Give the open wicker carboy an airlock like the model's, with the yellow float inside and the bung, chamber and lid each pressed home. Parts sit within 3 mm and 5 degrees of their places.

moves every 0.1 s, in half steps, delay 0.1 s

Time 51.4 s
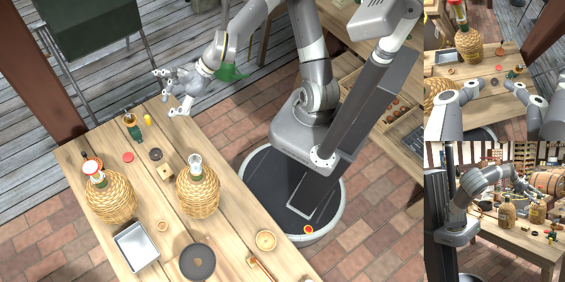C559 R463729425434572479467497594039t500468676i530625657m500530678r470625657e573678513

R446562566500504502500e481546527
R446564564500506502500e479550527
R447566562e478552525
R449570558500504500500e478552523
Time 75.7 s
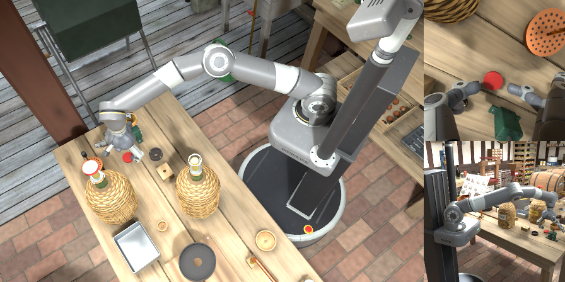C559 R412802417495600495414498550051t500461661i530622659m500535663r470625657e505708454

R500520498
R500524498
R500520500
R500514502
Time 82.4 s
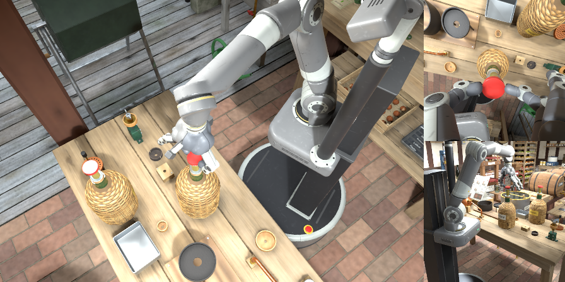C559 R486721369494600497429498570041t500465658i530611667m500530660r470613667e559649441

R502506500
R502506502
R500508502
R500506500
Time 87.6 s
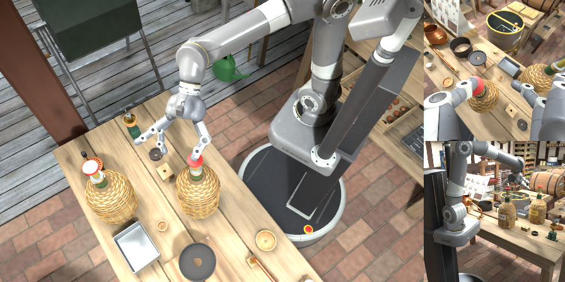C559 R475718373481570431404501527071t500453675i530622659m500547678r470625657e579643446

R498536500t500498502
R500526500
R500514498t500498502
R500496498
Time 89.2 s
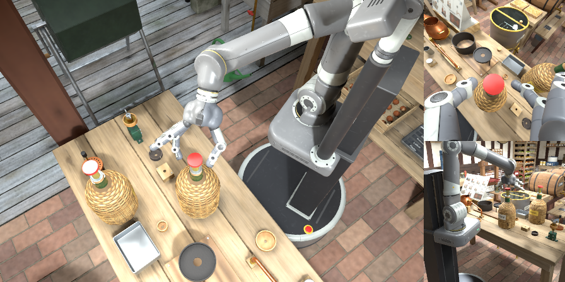C559 R487722370479572434404496526072t500452676i530622659m500547678r470625657e594642431

hold
Rt500508500m500495500
Rm500496500
Rm500496500
Rt500507500m500496500
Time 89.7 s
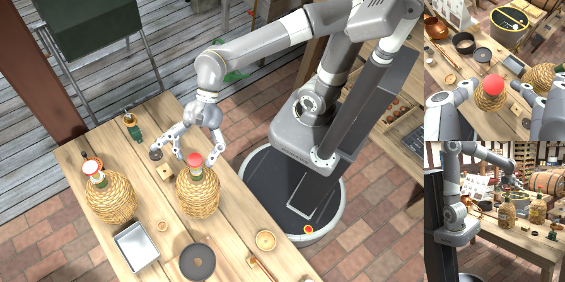C559 R487722370479572434404496526064t500456676i530622659m500544678r470625657e594642431

Rt500507500m500496500
Rt500507500m500496500
Rt500506499m500496500
Rt500505499m500496500
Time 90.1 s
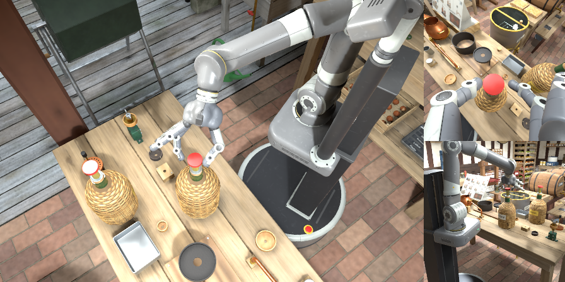C559 R487722370479572434404496526053t500463676i530622659m500540678r470625657e594642431

Rt500507499m500496500
Rt500507499m500496500
Rt500507499m500496500
Rt500507499m500496500
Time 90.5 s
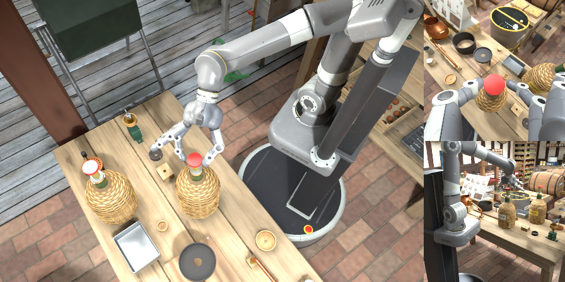C559 R487722370479572434404496526046t500466676i530622659m500536678r470625657e594642431

Rm500496500
Rt500507498m500496500
R496498501m500496500
R496496501m500495500
Rm500494499
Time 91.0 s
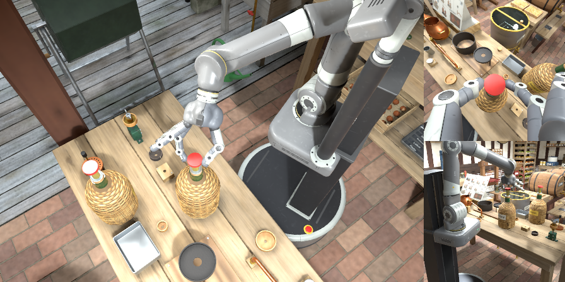C559 R487722370479572434404496526042t500467676i530622659m500532679r470625657e594642431

R498496502
hold
hold
Rt500494500i500502498m500504500
Rt500493500
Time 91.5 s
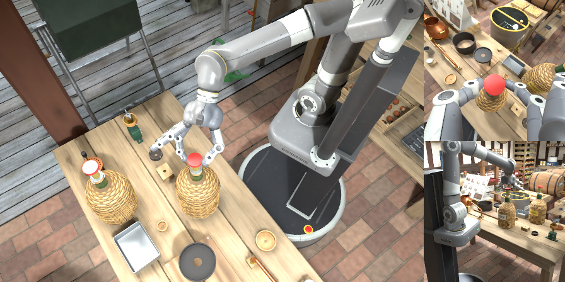C559 R487722370479572434404496526042t500467676i530622659m500532679r470625657e594642431

Rt500493501
Rt500493500m500504500
Rt500494500
Rt500495499m500503499
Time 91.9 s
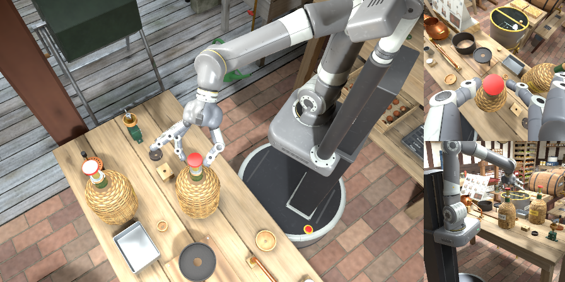C559 R487721370479572434404496526053t500460676i530621660m500536679r470625657e594642431

Rm500503499
hold
Rm500502500
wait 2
R500488500t500490500i500505496m500513500
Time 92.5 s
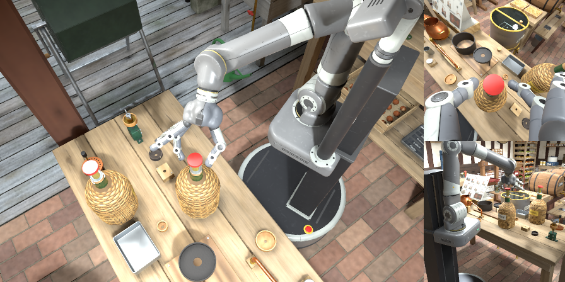C559 R487721370479572434404496526062t500455676i530621660m500540678r470625657e594642431

R500476502
R497464504t500492500i500503497
R490454510
R471456529498500498500
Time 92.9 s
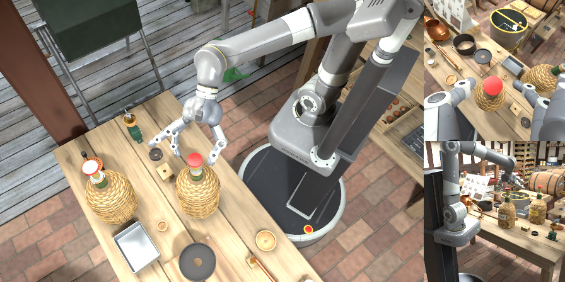C559 R486717371479572434404496526081t500447676i530625657m500551678r470625657e596642430

R451466550
R436482566496500497500
R434494568496498497500
R436502564496500497500
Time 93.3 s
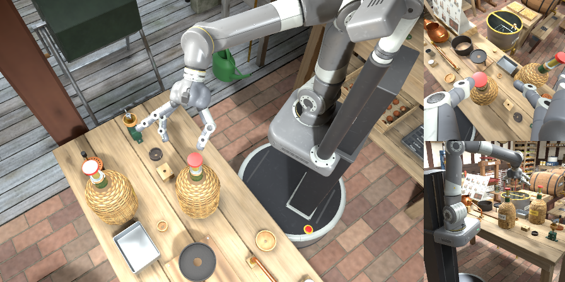C559 R477709381480572433404497526083t500446676i530625657m500552678r470625657e587642439

R443504557498500498500
R461502540
R478502525
R490500510500502500500
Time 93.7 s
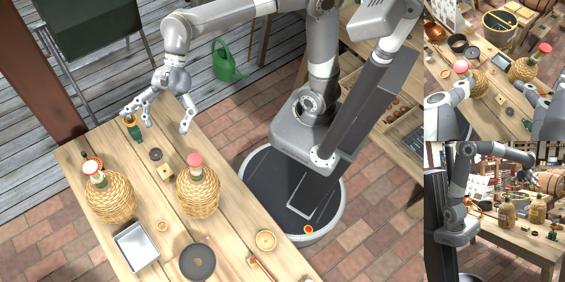C559 R465710393482571432403500526083t500446676i530625657m500553678r470625657e574645453

hold
hold
hold
hold
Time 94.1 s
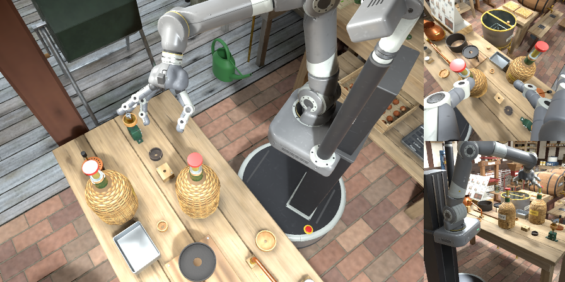C559 R463710394482571432404500526083t500446676i530625657m500553678r470625657e573645454

hold
hold
hold
hold
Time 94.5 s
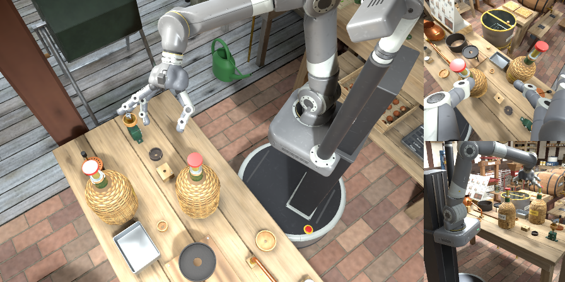C559 R463710394481571432404500526083t500446676i530625657m500553678r470625657e573645454

hold
hold
hold
hold
